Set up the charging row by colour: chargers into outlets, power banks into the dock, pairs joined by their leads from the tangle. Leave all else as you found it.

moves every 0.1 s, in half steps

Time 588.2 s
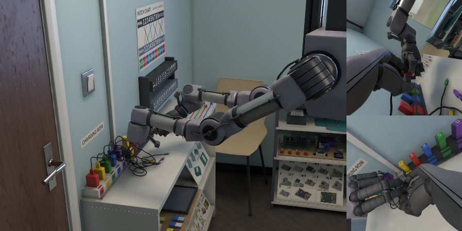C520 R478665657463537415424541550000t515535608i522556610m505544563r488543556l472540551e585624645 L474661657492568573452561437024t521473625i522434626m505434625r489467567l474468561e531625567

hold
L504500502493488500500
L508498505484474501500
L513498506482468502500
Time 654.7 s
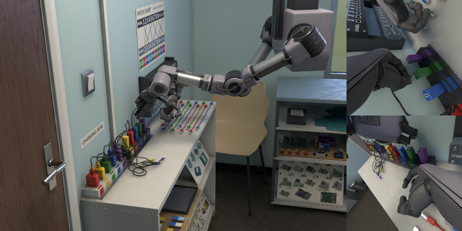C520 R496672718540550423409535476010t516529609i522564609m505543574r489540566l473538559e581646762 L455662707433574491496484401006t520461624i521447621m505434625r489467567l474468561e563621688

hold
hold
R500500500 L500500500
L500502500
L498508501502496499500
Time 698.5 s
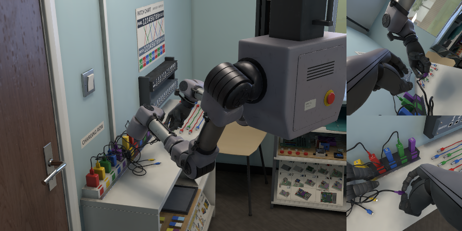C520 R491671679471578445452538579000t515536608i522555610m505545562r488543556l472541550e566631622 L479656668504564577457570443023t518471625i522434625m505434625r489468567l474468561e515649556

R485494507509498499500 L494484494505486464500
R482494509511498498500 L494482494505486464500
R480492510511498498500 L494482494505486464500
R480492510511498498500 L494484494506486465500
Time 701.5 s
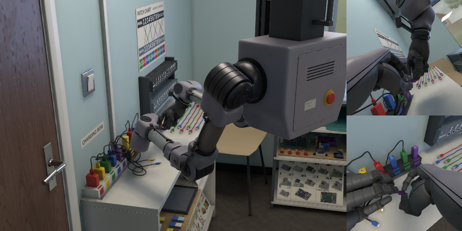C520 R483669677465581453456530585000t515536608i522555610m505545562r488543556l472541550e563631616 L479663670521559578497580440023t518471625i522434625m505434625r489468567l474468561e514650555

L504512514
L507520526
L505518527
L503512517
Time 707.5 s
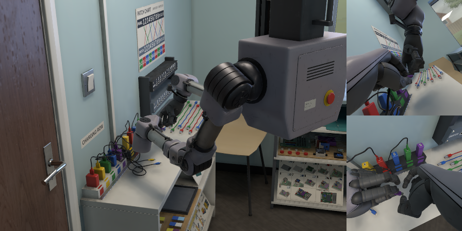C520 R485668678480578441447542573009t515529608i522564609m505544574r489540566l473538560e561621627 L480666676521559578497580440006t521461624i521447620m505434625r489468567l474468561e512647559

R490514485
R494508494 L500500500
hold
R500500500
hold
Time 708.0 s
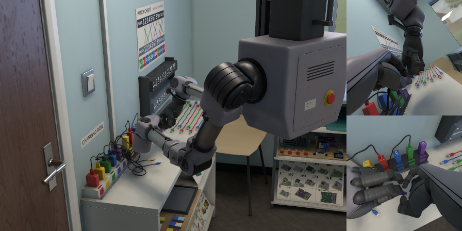C520 R484669677480578441447542574009t515529608i522564609m505544574r489540566l473538560e560621626 L480666676521559578497580440006t521461624i521447620m505434625r489468567l474468561e512647559

Rt500501500i500498500
Rt500504500i499495500
hold
Rt500504500i499495500
Ri499495500
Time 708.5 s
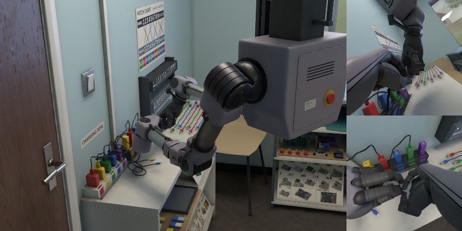C520 R484669677480578441447541574003t515533608i522559610m505544574r489540566l473538560e560621626 L480666676521559578497580440006t521461624i521447620m505434625r489468567l474468561e512647559

Rt500502500i499495500
Rt500498500i500497500
Rt501501499i500498498r500500499
Rt501504498i500497497m500500497r500500497l500500497
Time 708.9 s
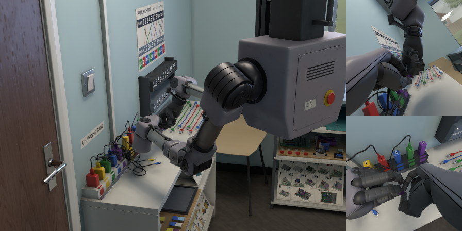C520 R484669677480578441447541574002t515533609i522556610m505544574r489540566l473538560e560621626 L480666676521559578497580440006t521461624i521447620m505434625r489468567l474468561e512647559

hold
Rt501505498i500496498m500500497r500500497
Rm500500497r500500497l500500498
Rm500500497l500500498
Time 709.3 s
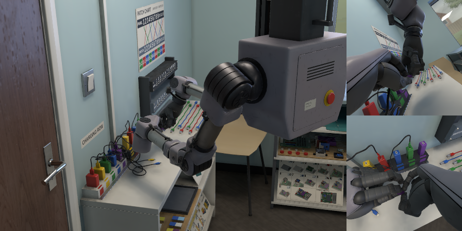C520 R484669677480578441447541574000t516535608i522555609m505544570r489540562l473538556e560621626 L480666676521559578497580440005t521461624i521447620m505434625r489468567l474468561e512647559

Rt500504499i500495498m500500497r500500497l500500498
Rm500500497l500500498
Rm500500497r500501497l500501498 Lt498508500i499505498
Lt497518499i501486501
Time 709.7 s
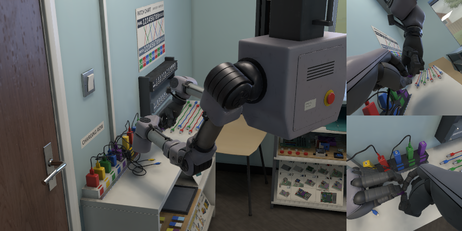C520 R484669677480578441447541574000t515535608i522555610m505544566r489540559l473538554e560621626 L480666676521559578497580440007t521463624i521448620m505434625r489468567l474468561e512647559

Rt501505498i500495497m500500497r500501498l500501498 Lt497520497i501488500
Lt498514497i501486501
Lt500502500i501491503
Rm500501499r500501499l500501499 Lt501494502i500499503
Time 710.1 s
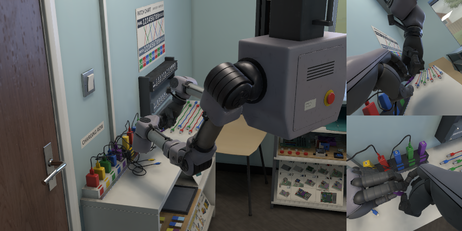C520 R484669677480578441447541574000t515534608i522555609m505544563r488541557l473539552e560621626 L480666676521559578497580440032t518481622i522433621m505434625r489468567l474468561e512647559

Lt501492503i500502503
Lt501494501i500502502
Li500500502
Lt500498500i500500501
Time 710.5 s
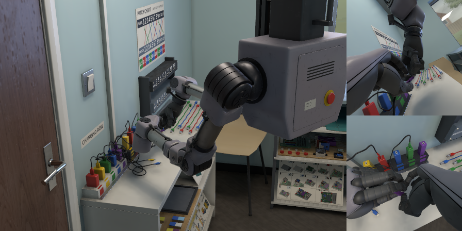C520 R484669677480578441447541574000t515534608i522555609m505545563r488542556l472540551e560621626 L480666676521559578497580440025t519474625i522434624m505434625r489468567l474468561e512647559

Lt500497500
Lt501495500
Lt501495500
hold
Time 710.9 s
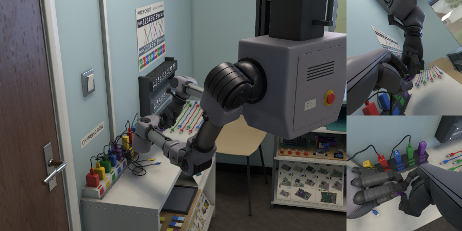C520 R484669677480578441447541574000t515534608i522555609m505545563r488542556l472540551e560621626 L480666676521559578497580440022t519471625i522434625m505434625r489468567l474468561e512647559

hold
L499498498t500501500
L499496494t499504500
L495492489t499507500
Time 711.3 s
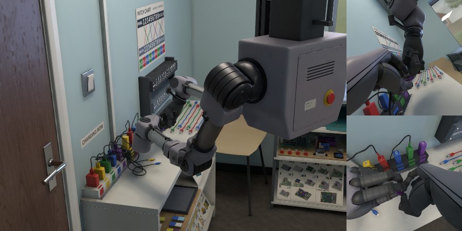C520 R484669677480578441447541574000t515534608i522555609m505545563r488542556l472540551e560621626 L480666675521559578497580441021t519470625i522434625m505434625r489468567l474468561e512647558

L494490483t499503500
L493490481t500500499
L493490481t500498500
L494490483
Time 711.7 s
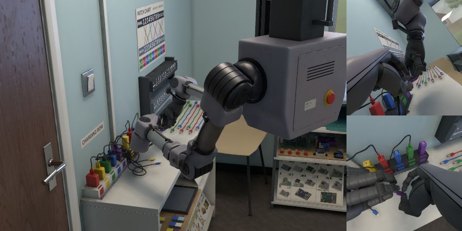C520 R484669677480578441447542574000t515534608i522555609m505545563r488542556l472540551e560621626 L478664671521559578497580440024t519473624i522434625m505434625r489468567l474468561e513649555

L494492487
L496496493t500499500
L499498498
hold
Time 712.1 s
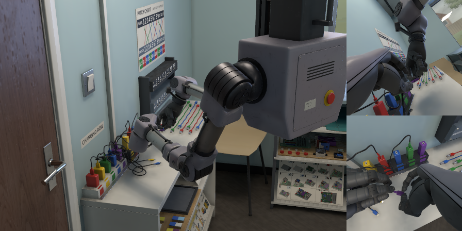C520 R484669677480578441447541574000t515534608i522555609m505545563r488542556l472540551e560621626 L478663670521559578497580440023t519472625i522434625m505434625r489468567l474468561e513650554

hold
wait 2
L504508507508496495500
L507514512517492489500
L510518512518490487500
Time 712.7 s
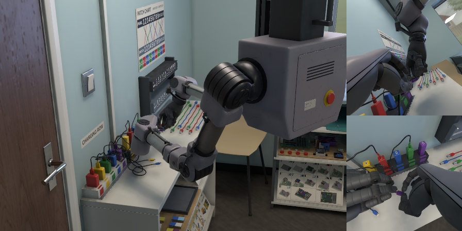C520 R484669677480578441447541574000t515534608i522555609m505545563r488542556l472540551e560621626 L479664671521553582501584445023t519472625i522434625m505434625r489468567l474468561e513650553

L510518512519488486500
L511520514519488486500
L510518512518490487500
L504510507511494491500
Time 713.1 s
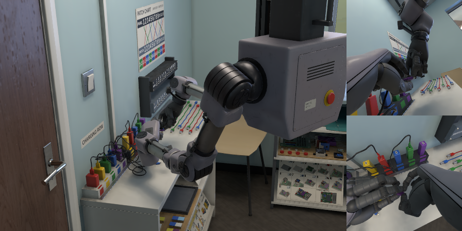C520 R484669677480578441447541574000t515534608i522555609m505545563r488542556l472540551e560621626 L481667674519540590514589457023t519472625i522434625m505434625r489468567l474468561e512650554

hold
hold
hold
Lt501493500i499507500
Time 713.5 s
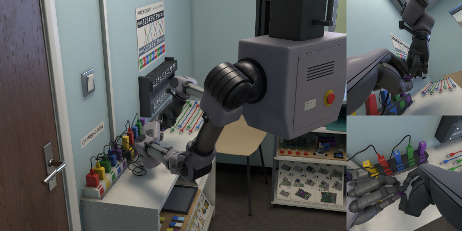C520 R484669677480578441447541574000t515534608i522555609m505545563r488542556l472540551e560621626 L481668674519538591516590459022t519471625i522434625m505434625r489468567l474468561e512649554

Lt502486499i498523491
Li498523491
Li499516491
Rt500504498i500497500m500500501 Lt502487497i499520487
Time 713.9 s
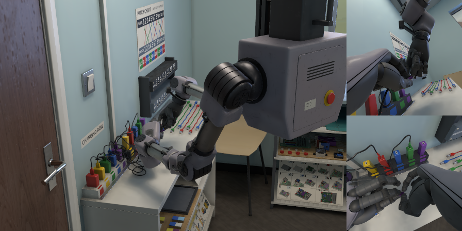C520 R484669677480578441447541574000t515534608i522555609m505545563r488542556l472540551e560621625 L481668674519538591516590459009t520466626i521450620m505434625r489468567l474468561e512649554

Ri500498500m500500502r500500502l500500501 Lt503480493i499520486
Rm500499503l500499502 Lt504472490i499520486
Rt501503499i500496498m500499503r500499503 Lt505465485i499519486
Rl500499502 Lt506459479
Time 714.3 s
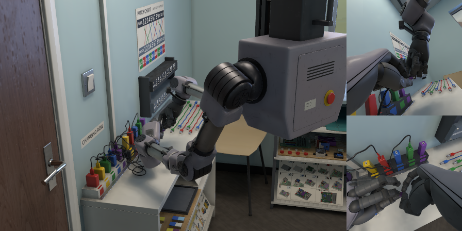C520 R484669677480578441447541574000t515538607i521553609m505544566r488542559l473539553e560621626 L481668674519538591516590459007t520465626i521451619m505434625r489468567l474468561e512649554

Rt501501500r500500501l500500501 Lt507456476
Rm500501499r500500499
Rt500502499i500497498r500501499l500501499
Rm500501498r500501498l500501498
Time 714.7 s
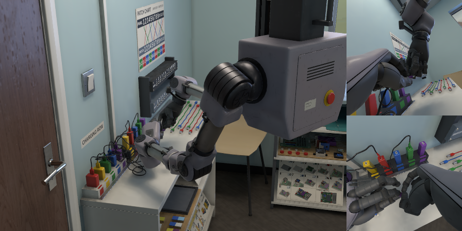C520 R484669677480578441447541574000t516539606i521552609m505545565r488542558l472539553e560621626 L481668674519538591516590459006t521462625i521449620m505434625r489468567l474468561e512649554

Rm500500498
Rt500499500i500500499m500499501r500500501l500499500
Rt500494502i501506501m500499505r500499505l500499504
Rt499490503i501511502m500498508r500497507l501498506
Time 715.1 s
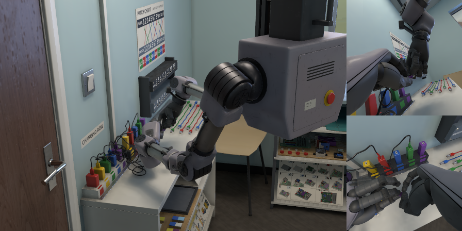C520 R484669677480578441447542574000t516538606i521553608m505544566r488542559l473539553e560621626 L481668674519538591516590459006t521462625i521449620m505434625r489468567l474468561e512649554

Rt499490503m500499507r500498507l500498506
Rt499492502m500500505l500499504
Rt499494501i500502500
Rt500499500m500501501
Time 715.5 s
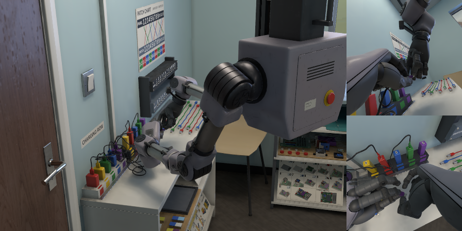C520 R484669677480578441447542574010t515528609i522563610m505543574r489540566l473537559e560621626 L481668674519538591516590459006t522462625i521448620m505434625r489468567l474468561e512649554

hold
Rt500502500
hold
R504500502
R509498506
R515498512
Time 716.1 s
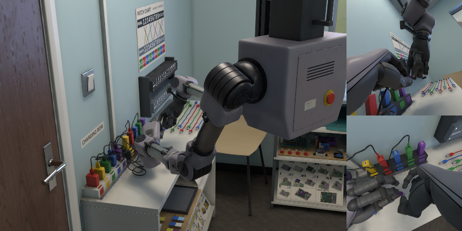C520 R485669678480578441447541574009t515529609i522563610m505544574r489540566l473537560e561622626 L481668674519538591516590459006t522462625i521448620m505434625r489468567l474468561e512649554

R521494518
R530488529
R538482538
R527486528
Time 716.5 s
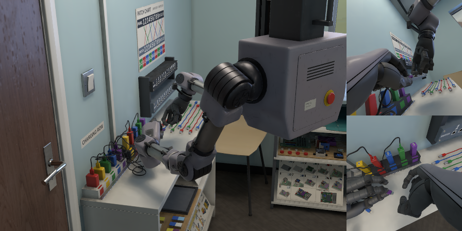C520 R492666684480578441447541574009t515529609i522563610m505544574r489540566l473537560e564622629 L481668674519538591516590459006t522462625i521448620m505434625r489468567l474468561e512649554

hold
hold
R499500498
hold
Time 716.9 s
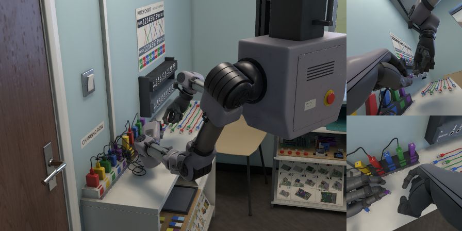C520 R492666684480578441447542574009t515529609i522563610m505544574r489540566l473537560e565622630 L481668674519538591516590459006t522462625i521448620m505434625r489468567l474468561e512649554

L501498502501500502500
L502492503499504510500
L506484506497508518500
L508476509497512525500
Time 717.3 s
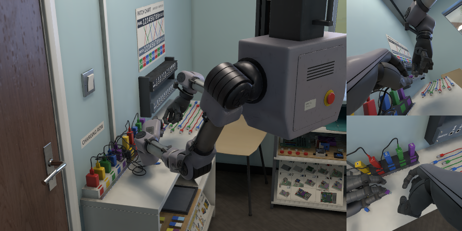C520 R492666685480578441447541574009t515529609i522563610m505544574r489540566l473537560e565622630 L481665675519540590506590458006t522462625i521448620m505434625r489468567l474468561e512649555

L506476510496512531500
L504474510492512533500
L500474507489512535500
L494476506489510535500
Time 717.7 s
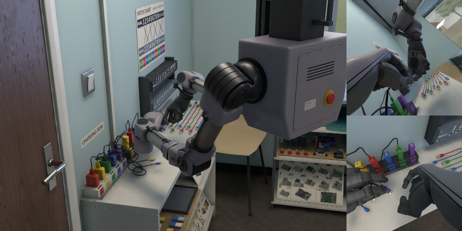C520 R492666685480578441447541574009t515529609i522563610m505544574r489540566l473537560e565622630 L482660677515550585480586453006t522462625i521448620m505434625r489468567l474468561e511647558

L490480504489508535500
L487482501487506536500
L485484502487504536500
L482488502487504536500
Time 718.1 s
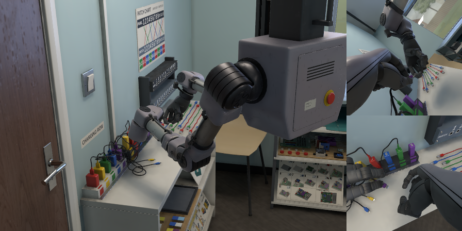C520 R492666685480578441447541574009t515529609i522563610m505544574r489540566l473537560e565622630 L479657677504560580457574447006t522462625i521448620m505434625r489468567l474468561e511645561

L481488500486502537500
L478492499485502536500
L480494498486502535500
L478496499487502536500
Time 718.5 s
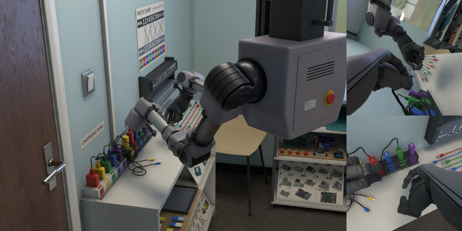C520 R492666685480578441447541574009t515529609i522563610m505544574r489540566l473537560e565622630 L474656677491566574441557442006t522462625i521448620m505434625r489468567l474468561e512643565

L478496499486500537500
L478498499485502536500
R501500497498500501500 L480498498486502535500
R500508481494498509500 L483500499486504535500
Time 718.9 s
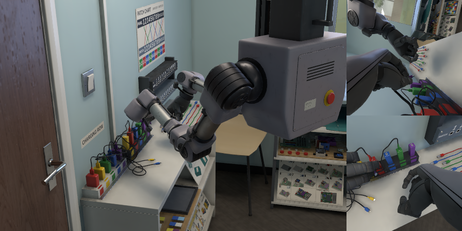C520 R492666684479578441446542573009t515529609i522563610m505544574r489540566l473537560e565622630 L468656676472568567427530438006t522462625i521448620m505434625r489468567l474468561e513640569

R503516460489496516500 L485502498485506536500
R509522440483496522500 L487504499485506536500
R511520427480494529500 L487502499486508535500
R513520423479494530500 L489502497485508533500
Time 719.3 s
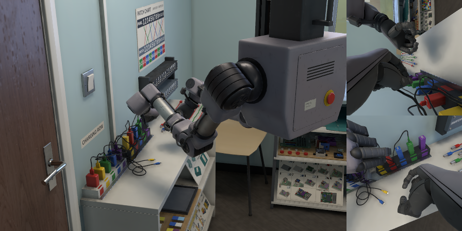C520 R493669671469566431436539566009t515529609i522563610m505544574r489540566l473537560e571634623 L465656675458566562419504441006t522462625i521448620m505434625r489468567l474468561e515637573

R513518426479494530500 L489500497487508532500
R510514437481496526500 L493498500488508526500
R510510451487496520500 L493498500489506521500
R505504473491498513500
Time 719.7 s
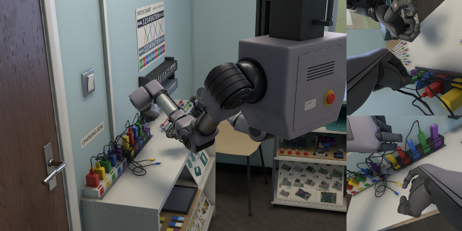C520 R495672658461551423428535560009t515529609i522563610m505544574r489540566l473537560e579644614 L463656675450563559417485446006t522462625i521448620m505434625r489468567l474468561e516635576

R502502492
hold
hold
L499500498
B500498502
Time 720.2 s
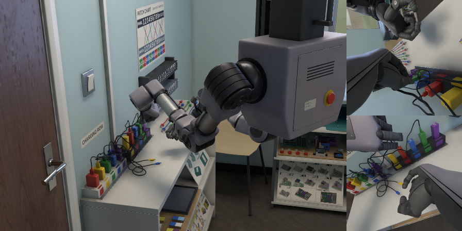C520 R495672658461550423428535560009t515529609i522563610m505544574r489540566l473537560e580645614 L463656675450563559418485446006t522462625i521448620m505434625r489468567l474468561e516635576

B501493505
B502486508
B503480511
B503475515
